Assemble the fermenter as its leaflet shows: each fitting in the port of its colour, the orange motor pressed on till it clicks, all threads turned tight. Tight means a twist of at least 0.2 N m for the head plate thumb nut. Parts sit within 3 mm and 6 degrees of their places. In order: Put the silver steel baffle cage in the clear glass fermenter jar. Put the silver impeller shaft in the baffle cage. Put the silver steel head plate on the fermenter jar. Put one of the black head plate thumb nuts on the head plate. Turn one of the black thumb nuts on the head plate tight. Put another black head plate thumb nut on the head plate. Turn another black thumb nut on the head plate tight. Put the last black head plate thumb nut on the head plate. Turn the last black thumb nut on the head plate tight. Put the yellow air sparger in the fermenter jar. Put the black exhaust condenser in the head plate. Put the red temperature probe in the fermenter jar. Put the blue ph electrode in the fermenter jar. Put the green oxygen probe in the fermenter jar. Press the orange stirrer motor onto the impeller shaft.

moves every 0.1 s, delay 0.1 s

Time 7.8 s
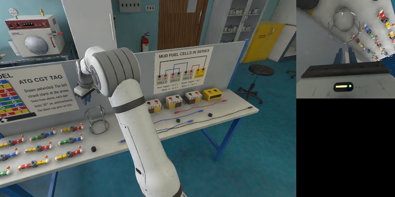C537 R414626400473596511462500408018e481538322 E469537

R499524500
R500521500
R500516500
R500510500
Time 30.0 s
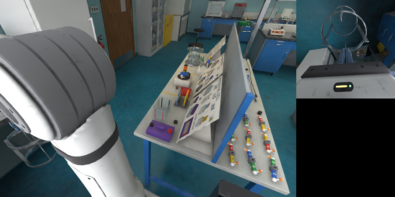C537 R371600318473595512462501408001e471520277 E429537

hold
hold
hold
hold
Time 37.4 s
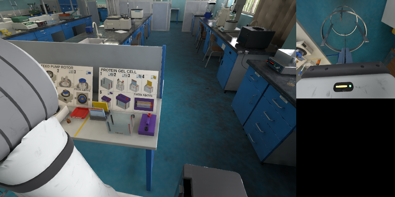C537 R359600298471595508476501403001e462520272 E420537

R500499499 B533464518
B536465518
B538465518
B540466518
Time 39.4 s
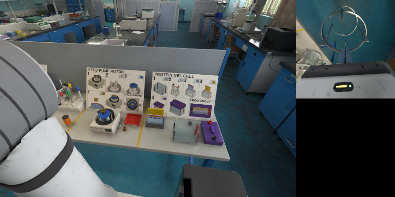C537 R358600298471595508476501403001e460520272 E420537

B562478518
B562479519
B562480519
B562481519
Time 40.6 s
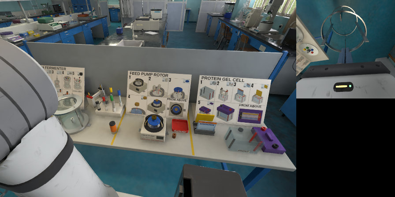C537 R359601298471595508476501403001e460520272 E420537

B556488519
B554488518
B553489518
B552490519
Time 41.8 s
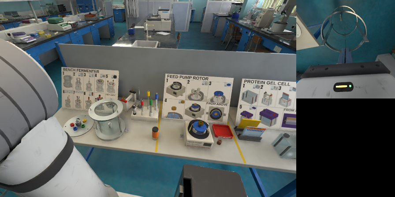C537 R359600298471595508476501403001e461520272 E420537

B534495518
B532495518
B529495518
B526496518
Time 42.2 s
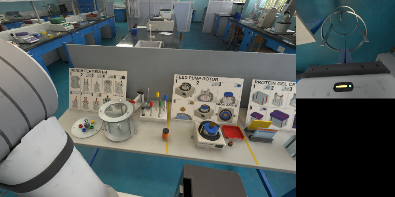C537 R359600298471595508476501403001e462520272 E420537

B524496518
B521496518
B518497518
B516497518
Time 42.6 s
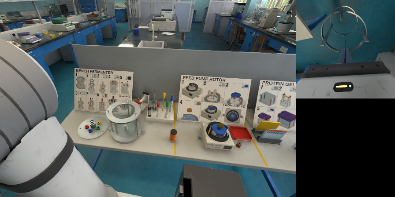C537 R359601298471595508476501403001e463520272 E420537

B513497517
B510497515
B508498513
B505498512
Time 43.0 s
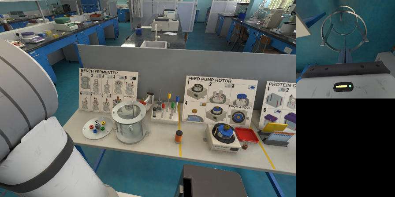C537 R359600298471595508476501403001e463520272 E420537

hold
hold
hold
hold
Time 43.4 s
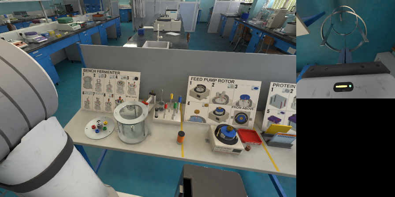C537 R358600298471595508476501403001e463520272 E420537

hold
hold
R508498506500503500500 B500500500
R516497514500506500500
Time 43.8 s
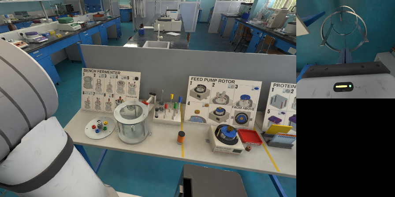C537 R359600298471595508476501403001e464520272 E420537

R528495523500509500500
R537494530500512500500
R543494535500515500500
R545493536500516499500
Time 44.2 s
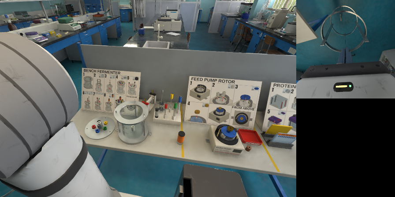C537 R371599308472595512462500408001e474519269 E420537

R544493537500516499500
R544493537500515499500
R545493537501515500500
R545493537501516500500
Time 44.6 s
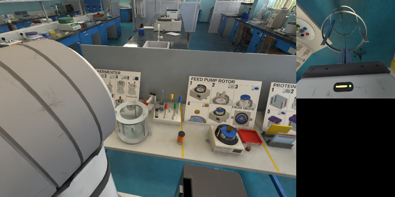C537 R390596324475595517442500418001e482519264 E420537

R546493537500516499500
R545493537500516499500
R545493537501516499500
R545493537501516499500
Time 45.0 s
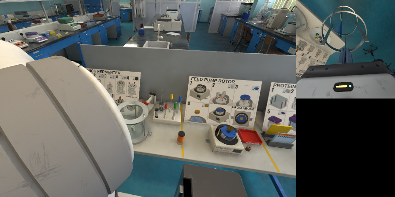C537 R408593339480595523425500433001e484520258 E420537

R545493537500515499500
R545493537500515499500
R546493537500516500500
R546493538500516500500
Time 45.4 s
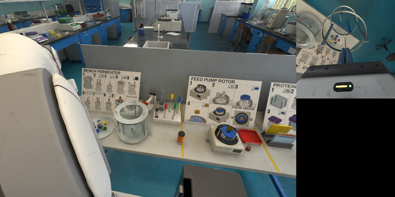C537 R427591354485595527413500451001e480520258 E420537

R545493538500516499500
R545493537501516499500
R543493535501515499500
R541493533500514499500
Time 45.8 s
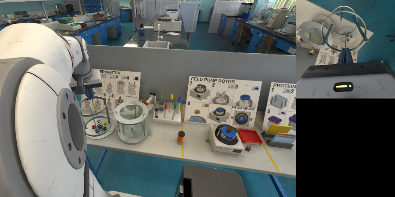C537 R446588369491595530404500472001e475519263 E420537

R534495528500512499500
R528497523500510500500
R523498518500508500500
R521499517500507499500
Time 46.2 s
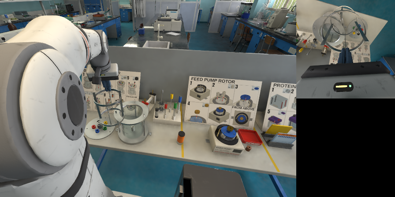C537 R459587380496595530401500488001e474519271 E420537

R527499521500509499500
R534499526500512500500
R536499529500512500500
R532500526500511500500
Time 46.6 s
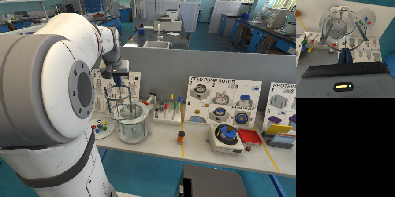C537 R472587389501595531400500502001e474520280 E420537

R526499520500509500500
R520499515501507500500
R512499509500504499500
R506499505500502499500
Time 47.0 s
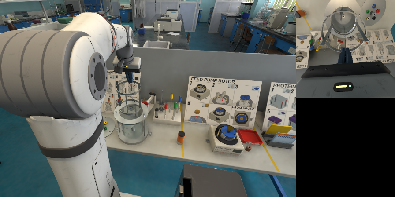C537 R482587397504595531401500514001e475521287 E420537

hold
R501499501500501500500
R501499500
hold
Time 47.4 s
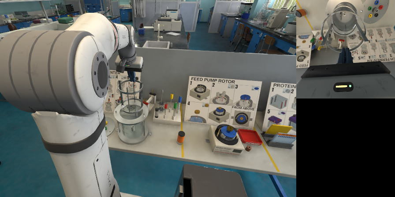C537 R483587398505595530401501516001e475521287 E420537

hold
hold
R497506499
R495513499
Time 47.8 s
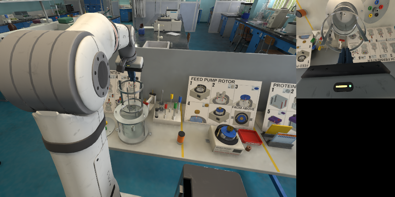C537 R483588398505595531401500516001e475521287 E420537

R495517498499500500500
R496516499
R498515499
R499514499
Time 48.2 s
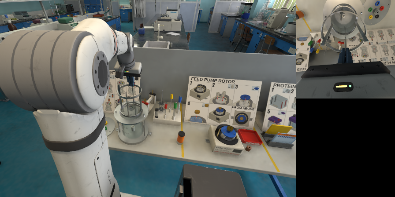C537 R481595398505595530401501515001e475521288 E420537

R500516499
R501518500
R501524500
R501528499
